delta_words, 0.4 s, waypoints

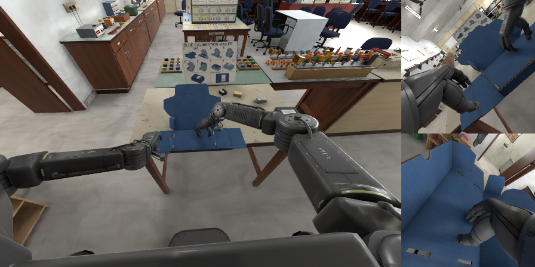R 20 575 471, 9 100 -1, -98 9 19, 39, tips 13 13 105, 17 65 105, 3 66 105, -10 66 102, -23 67 92. L -192 504 360, 0 95 30, -3 30 -95, 40, tips 12 -13 105, 18 -66 105, 3 -66 105, -11 -64 102, -24 -64 92. Base. Head -4 50. Camera 593, 0 77 64, 100 0 0

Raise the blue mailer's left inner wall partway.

R right 2 down 9 near 1 tipright 1 open 4t500499500i500510500m500498501r500500500l500501500 L left 83 down 25 near 9 tipaway 20 ccw 4 open 8t501504499i500496500m500496500r500493500l501493499
